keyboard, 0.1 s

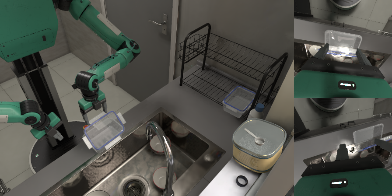R -395 813 630, 21 96 20, 69 -29 66, 0. L -253 807 745, 1 100 -1, 72 -1 70, 91. Camera 963, -1 68 73, 100 2 0

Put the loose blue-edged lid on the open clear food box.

L> a2 f3 w2 x21
